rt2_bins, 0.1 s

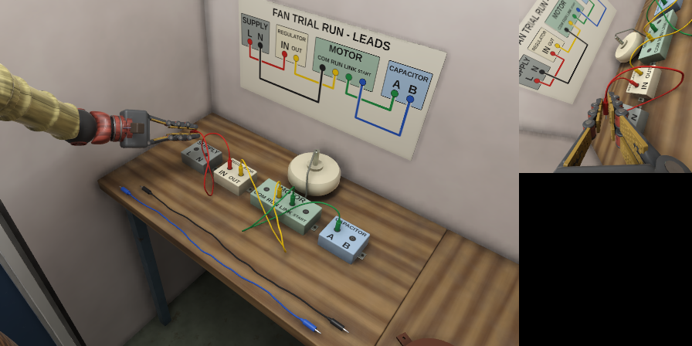R 738 320 969, 90 -27 -34, -43 -47 -77, 10. Base. Camera 264 -442 1597, 52 54 -66, 73 -69 1

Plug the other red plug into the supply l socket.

0 131 127 129 107 122 140 254 128 128 128
